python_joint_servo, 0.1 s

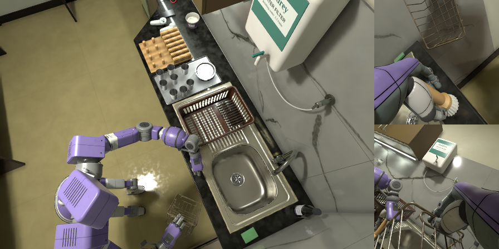R joints 38 28 15 128 79 -66 -22, 477 -158 1120, 50 54 -67, 46 49 74, 0, tips 17 47 122, 24 49 125, 6 43 122, -10 43 56. L joints 78 28 -44 71 80 -78 -57, 579 109 904, 4 -1 -100, -15 99 -2, 40, tips 15 -19 124, 23 -74 125, 6 -74 125, -10 -41 66. Torso joints 448. Base. Camera 537 -127 2293, 1 35 -94, 100 -9 -2
right.servo_j([0.668, 0.483, 0.253, 2.240, 1.382, -1.159, -0.388])
right.gripper.move(0.000)
right.move_thumb(0.017, 0.047, 0.122)
right.move_index(0.024, 0.049, 0.125)
right.move_middle(0.006, 0.043, 0.122)
right.move_ring(-0.010, 0.043, 0.056)
left.servo_j([1.355, 0.482, -0.763, 1.232, 1.403, -1.357, -0.990])
left.gripper.move(0.040)
left.move_thumb(0.015, -0.019, 0.124)
left.move_index(0.023, -0.074, 0.125)
left.move_middle(0.006, -0.074, 0.125)
left.move_ring(-0.010, -0.041, 0.066)
torso.move(0.448)
base.move(0.000, 0.000, 0.000)

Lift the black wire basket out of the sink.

right.servo_j([0.668, 0.483, 0.254, 2.241, 1.383, -1.159, -0.387])
right.move_thumb(0.029, 0.075, 0.105)
right.move_index(0.016, 0.027, 0.113)
right.move_middle(0.004, 0.034, 0.116)
left.servo_j([1.362, 0.484, -0.761, 1.241, 1.405, -1.367, -0.979])
left.move_thumb(0.015, -0.019, 0.125)
